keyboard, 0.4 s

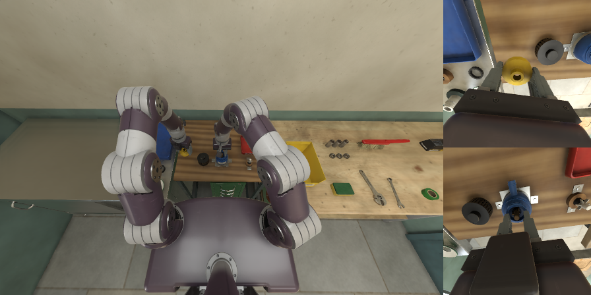R 3 739 432, 0 100 -1, 100 0 1, 28. L -206 711 432, 0 100 0, 96 0 -28, 58. Base. Head 0 57. Camera 834, 0 84 54, 100 0 0

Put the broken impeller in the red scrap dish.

R> f4 L> x11
